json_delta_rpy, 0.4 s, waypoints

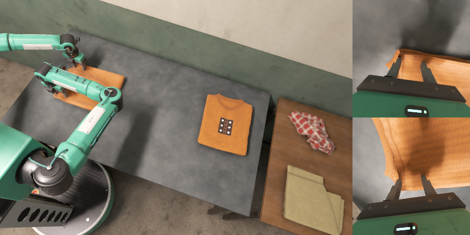R 465 146 29, 0 1 -100, 9 -100 -1, 52. L 669 163 26, 0 1 -100, 8 -100 -1, 52. Base. Camera 86 -634 1175, 42 10 -90, 40 -91 8

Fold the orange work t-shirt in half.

{"right": {"position": {"x": 0.0, "y": 0.0, "z": -8.0}, "rotation": {"roll": -0.1, "pitch": 0.1, "yaw": -0.1}}, "left": {"position": {"x": 0.0, "y": 0.0, "z": -8.0}, "rotation": {"roll": 0.0, "pitch": -0.4, "yaw": 0.6}}, "base": {"forward": 0.0, "left": -0.4, "turn_left": 0.0}}
